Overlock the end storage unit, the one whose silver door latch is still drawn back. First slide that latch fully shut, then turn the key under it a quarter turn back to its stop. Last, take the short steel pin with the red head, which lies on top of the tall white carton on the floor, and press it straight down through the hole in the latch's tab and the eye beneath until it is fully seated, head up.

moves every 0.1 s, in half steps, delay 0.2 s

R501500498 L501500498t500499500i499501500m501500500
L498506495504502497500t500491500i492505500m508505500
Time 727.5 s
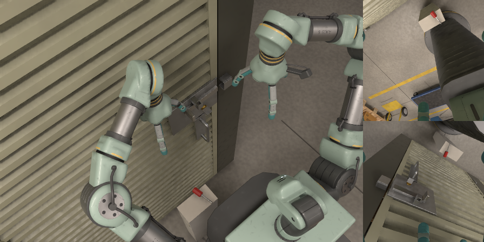C562 R537701375500600500422500438142t500418647i571541647m429541647e601669385 L463711356500600500578500562142t500582647i571459647m429459647e443671292

L495516488513504493500t500488500i490506500m510506500
L490530481520506488500t500489500i490505500m510506500
L483544473530508482500t500492500i490505500m509505500
L480554469535506476500t500494500i490505500m510505500
R500502496 L480560465540506471500t500495500i491506500m510505500
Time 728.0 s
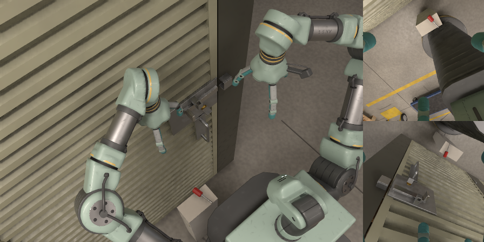C562 R538701375500600500422500438142t500418647i571541647m429541647e601669385 L463713355504600507579493560122t500569647i560466647m440466647e438674289

L484562467541502470500t500495500i491506500m509506500
L486562466541500470500t500493500i490506500m509506500
L489562469539498469500t500492500i490506500m510506500
L493562471540498467500t500491500i490506500m510506500
L493560474538498466500t500492500i490506500m510506500
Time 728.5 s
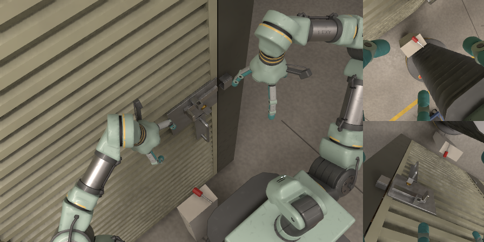C562 R537701375500600500422500438142t500418647i571541647m429541647e601669385 L459725350523592533577462552092t500559647i545474647m455474647e418694274

L496560478538496466500t500492500i489506500m511506500
L499560481537494465500t500492500i489506500m511506500
L502560483537494465500t500489500i489506500m511506500
L507558488537494465500t500488500i489506500m511506500
L510556489537494465500t500487500i493504500m510506500
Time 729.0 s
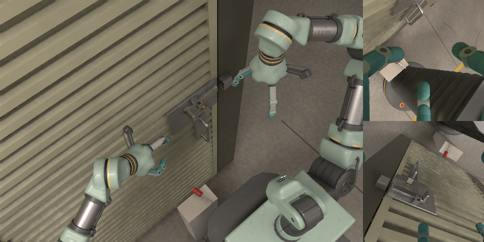C562 R537701375500600500422500438142t500418647i571541647m429541647e601670385 L459737346541572556563433540059t500546647i529483647m471483647e408717255

L513556493537494465500t500487499i495503499m505503499
L515556497538492466500t500487499i496502499m503502499
L520556501538492466500t500496499i494503498m506503498
L523554508538492466500t500490496i483510492m517510492
L529554513539492469500t500497500i500501500m501500500
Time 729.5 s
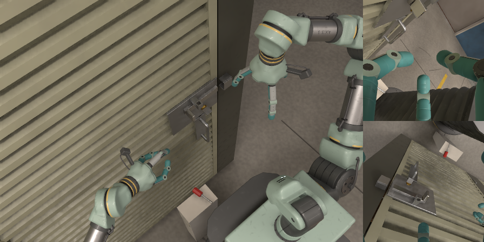C562 R537701375500600500422500438142t500418647i571541647m429541647e601670385 L461748345552544573543412522030t500525646i519489646m481489646e408737239

L534552520539490469500t500491497i492505496m508505496
L541552529540488471500t500501502i508495504m491495504e515586510
L547552536542486472500t500501502e514578530
L550544538539484478500e502546551
L542536536530482486500e491508563
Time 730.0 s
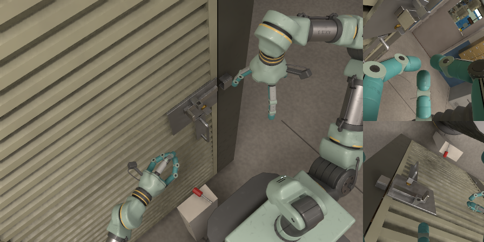C562 R537701375500600500422500438142t500418647i571541647m429541647e601670385 L467757350554511584521402499017t500519645i513493644m487493644e411753234

L538526531523482492500
L532520528518484496500
L532520533517480498500
L538520543517472502500
L544522550515462506500
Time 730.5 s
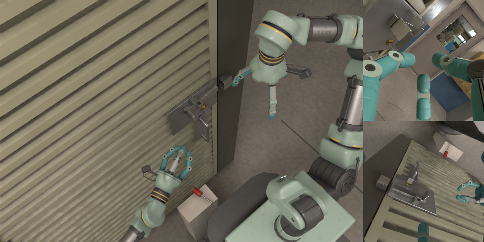C562 R537701375500600500422500438142t500418647i571541647m429541647e601670385 L475763357544490589514403482025t500521647i518490647m482490647e411758245

L544520553511454510500
L539518550504450514500
L534512543499450515500
L526510536493450517500
L520508531490450515500
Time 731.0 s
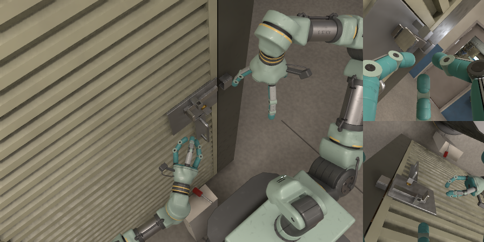C562 R537701375500600500422500438142t500418647i571541647m429541647e601670385 L482766367520483597524405478026t500521647i518489647m482490647e415769265

L516506526488452514500
L512504524488452514500
L509502521486452513500
L508500520485452515500
L504500518485452512500
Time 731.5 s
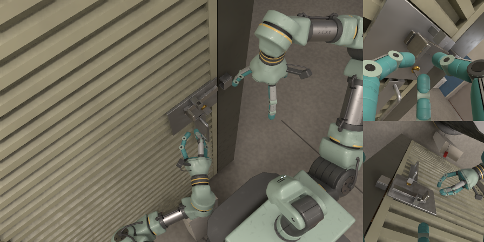C562 R537701375500600500422500438142t500418647i571541647m429541647e601670385 L485767374488490599538408495026t500521647i518489647m482490647e428783284

L501500514485452512500
L501500512485456510500
L500500509486462509500
L500500504490472506500
L499500502
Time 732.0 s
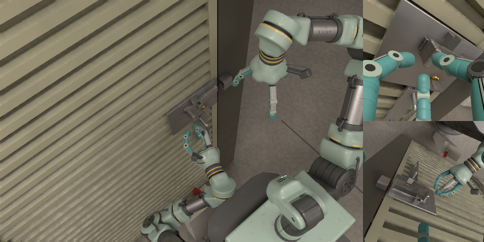C562 R538701375500600500422500438142t500418647i571541647m429541647e601670385 L485768377461497592543411516026t500521647i518489647m482490647e449796298

L498500499497492501500
hold
hold
hold
hold
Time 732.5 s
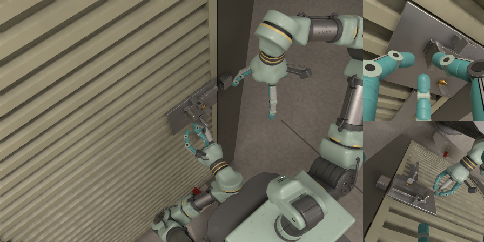C562 R537701375500600500422500438142t500418647i571541647m429541647e601670385 L484768378449500586543413525026t500521647i518489647m482490647e458800301

hold
hold
L501500494
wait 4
L491502513t500495500i496503500m504502500e486484506
L479504527
L466506543t500495500i496503500m504503500
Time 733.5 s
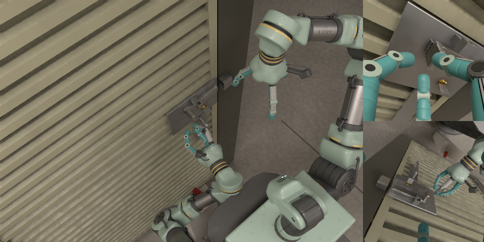C562 R538701375500600500422500438142t500418647i571541647m429541647e601670385 L484767378450500586543413525026t500521647i518489647m482490647e458800301

L461506552t500495500i495502500m504503500
L476506553t500497499i496502498m504502498
L498502546t500489495i486508492m514508492
L520502540t500497499i496503498m505502498
L531500535t500493496i491505495m509505495
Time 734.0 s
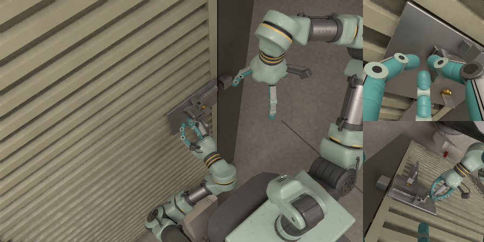C562 R537701375500600500422500438142t500418647i571541647m429541647e601669385 L479768386449500586543413525011t500513646i512493646m488493646e452795303

L539500534t500492495i488507492m512508492
L539500537t500493496i489507493m510507493
L540500535t500495498i491506495m509506495
L541500533m508506495
L540500532i491505495
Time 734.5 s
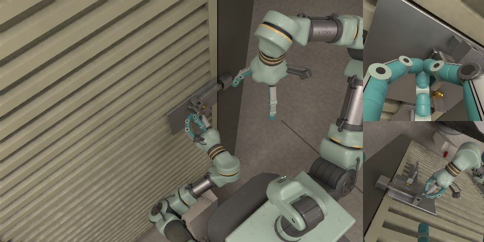C562 R537701375500600500422500438142t500418647i571541647m429541647e601669385 L483768392450500586543413525000t500506643i506496643m494495643e457793309

L539500530t500496498i493504496m506505496
R501500498 L529500522t500498499i495503497m504504498
Lt500500501i496503498m503503498
Lt500502501i498503499m501503499
Lt500503502i499502500m500503500
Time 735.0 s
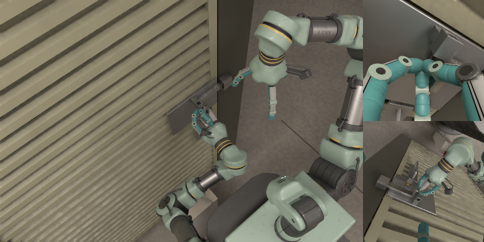C562 R537701375500600500422500438142t500418647i571541647m429541647e601669385 L489768398449499586543413525000t500505643i506495644m494494644e463793314

Lt500504502i500502500m499503501
L519504515497500501500t500505502i500501500m499502501
Lt500506502i501501500m499502500
L518504514m498502500
L520504509494500506500t500507503i502501501
L522506498489500512500t500511503i505499501m494500501
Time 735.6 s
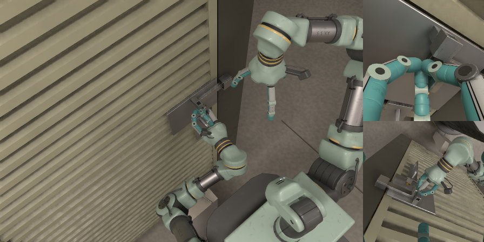C562 R537701374500600500422500438142t500418647i571541647m429541647e601669385 L489768398449499586543413524000t500504643i508494645m493493645e463793314

L526508484483498520500t500515503i508497501m491498501
L530510468477498531500t500516503i508496500m491497501
L529512461473496538500t500517505m493497501
L527514462470496543500t500516505
L525518470469496542500t500515504e512502507
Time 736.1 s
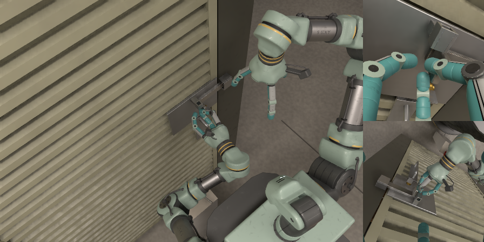C562 R537701375500600500422500438142t500418647i571541647m429541647e601669385 L491769395449501586552421532016t500512643i516491646m484490646e464793314

L524522481468496544500t500514504
L518522491470496545500t500502501
L514524499470496545500t500495500
L513526505470496543500t500493499
L516526508470496543500t500496499
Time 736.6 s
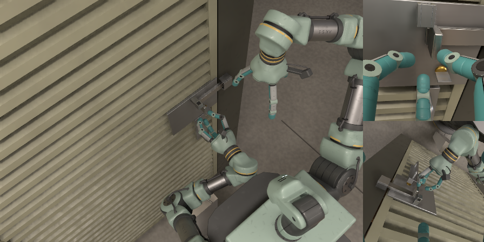C562 R538701375500600500422500438142t500418647i571541647m429541647e601669385 L495773391446503584569444546030t500528648i518490646m482489647e466794315

L519526512470496543500
L519526512470496543500
L517528511471496541500
L516528508471496541500
L516526508471496541500
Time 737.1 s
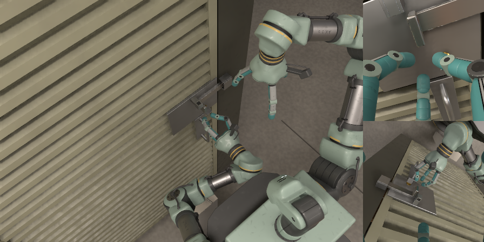C562 R537701375500600500422500438142t500418647i571541647m429541647e601669385 L499778393442503582580482557026t500521647i518490646m482489647e469792318

L518526509470496543500
L517526511470496543500
L517528511470496543500
L513526514471496541500
L509526516471496541500
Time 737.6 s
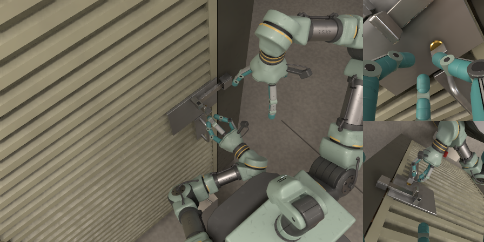C562 R538701375500600500422500438142t500418647i571541647m429541647e601669385 L502784396439502579578518559026t500521647i518490646m482489647e473790321

L499522527474498536500
L484518539481498528500
L470512548486498518500
L462506550
L468502540
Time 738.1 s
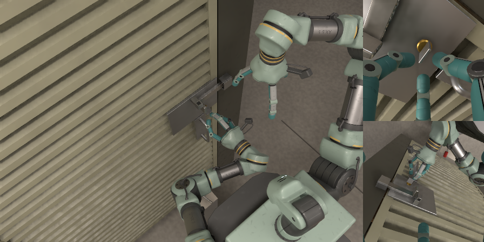C562 R538701375500600500422500438142t500418647i571541647m429541647e601669385 L502788401437500578569547555026t500521647i518490646m482489647e476786325

L479500523
hold
hold
hold
hold
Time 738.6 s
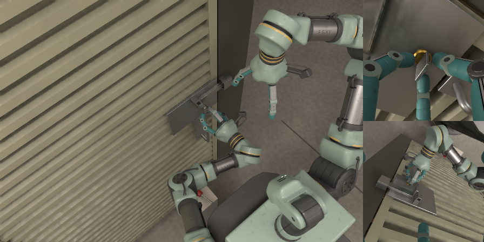C562 R538701375500600500422500438142t500418647i571541647m429541647e601669385 L497789408437500578567550555026t500521647i518490646m482489647e473780329

Lt500495500i497502501m505503500
hold
L499500497t500495500i496502500m505503500
Lt500495500i495503500m505503500
Lt500495500i495503500m505503500
Lt500495500i495503500m505503500
Lt500494500i495503500m505503500
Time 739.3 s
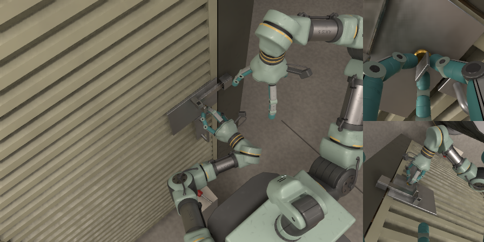C562 R538701375500600500422500438142t500418647i571541647m429541647e601669385 L497789408437500578567550555015t500515647i514492647m487492647e473780329

Lt500494499i495503499m501501499
Lt500494499i499501499
Lt500493496i490505494m510505495
Lt500483489i478513484m522512485
Lt500475482i467519472m531517474
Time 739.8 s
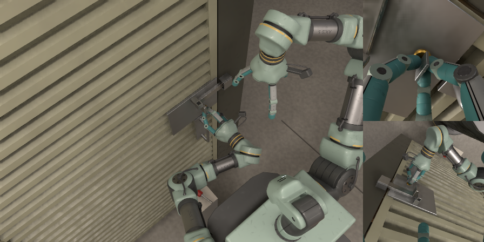C562 R538701375500600500422500438142t500418647i571541647m429541647e601669385 L497789408437500578567550554005t500509648i510494648m491496647e473780329

L500500496509500491500t500474481i466520469m531517471
L502500496524500472500t500476484i469518473m529515475
L501502498542500450500t500476483i468519472m529515474
L503502499556500432500t500474482i466519470m530516472e508528484
L503502499565500419500
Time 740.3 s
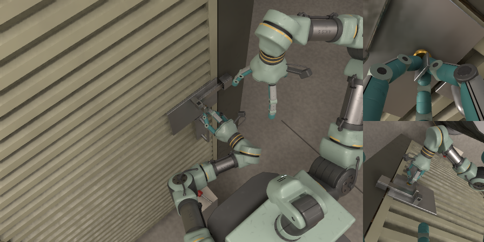C562 R538701375500600500422500438142t500418647i571541647m429541647e601669385 L497789408437500578571541558000t500507646i509495647m495498645e473780328

L504500500573502410500
L504500500579502402500
L504500500584500397500
L504498500585500395500
L504498500584500397500
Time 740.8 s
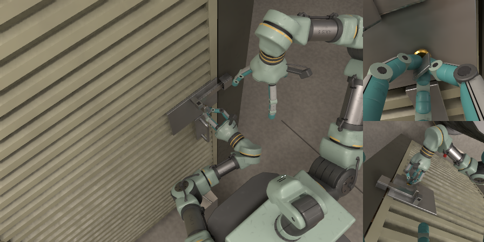C562 R538701375500600500422500438142t500418647i571541647m429541647e601670385 L497789409437500578574467559000t500507646i510496647m496498645e476787324

L503498499582500401500e527534474
L503498499577500405500
L503498499571500413500
L502498496563502423500
L502498496549502442500
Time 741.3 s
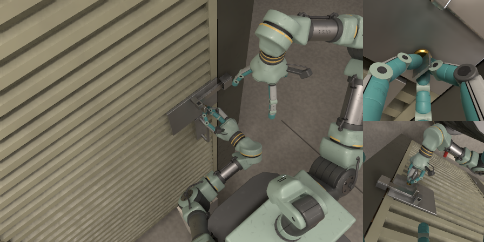C562 R538701375500600500422500438142t500418647i571541647m429541647e601669385 L498788409437500577526406521000t500507646i511496647m497498644e482796319

L500498496530500464500
hold
Lt500475482i460514468m526518474
Li460513468
Lt500476483
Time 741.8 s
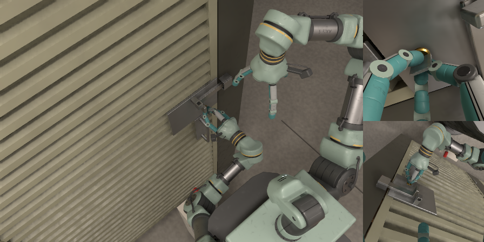C562 R538701376500600500422500438142t500418647i571541647m429541647e601669385 L499788409437500577495400496000t500506645i514500647m500496644e486799316

Lt500482488i469513478m520515482
Lt500494497i488504495m507506495
Lt500501500i500499500m499500500
L496502495t500502500i501498500m498499500
Lt500503499i501497499m498499499
L494500494t500504499i502497499m498499499
Lt500514501i507491499m488495501
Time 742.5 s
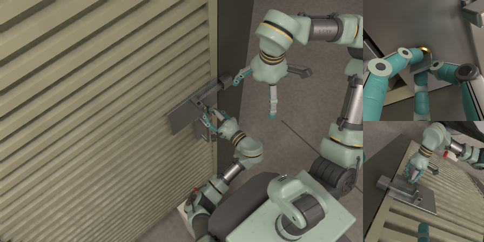C562 R538701375500600500422500438142t500418647i571541647m429541647e601669385 L499788410437500578494400496005t500508646i518500648m497494645e487800315

Lt500518501i507490499m486495502
Lt500518502i502491500m487496503
Lt500513501i498496500
Lt500502501m496499501
Lt500495500i498500500
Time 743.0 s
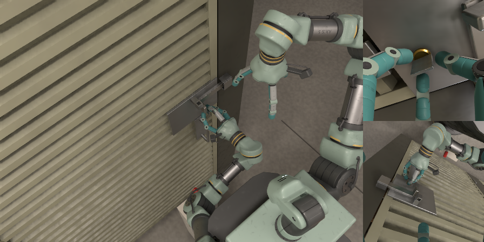C562 R537701375500600500422500438142t500418647i571541647m429541647e601669385 L498788409437500577494400495032t500527646i523489647m483489646e486800315

L503500495t500494500
L516500479
L528502460498502499500
L536514440492506494500
L535530430482514486500e498538456
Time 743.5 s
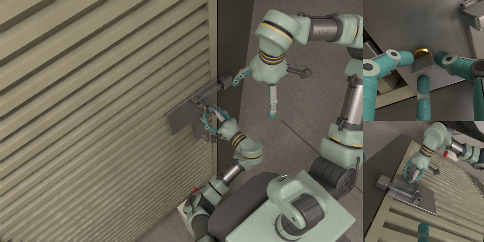C562 R538701375500600500422500438142t500418647i571541647m429541647e601669385 L499788408437500578495400495030t500524646i520489647m480489647e486800315

L518558428474518482500e475540444
L497582433470522480500e453538435
L475604440467524478500
L464614445465524477500
L456618445462524478500
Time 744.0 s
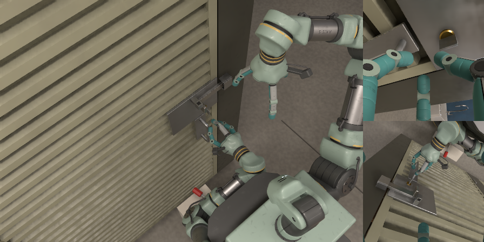C562 R538701375500600500422500438142t500418647i571541647m429541647e601669385 L504798395446517583485402511030t500523646i520489647m480489647e484807306

L454618446462522478500
L455612444460520477500
L455606444460518477500
L457596444458516476500
L460588443458512478500e436486459
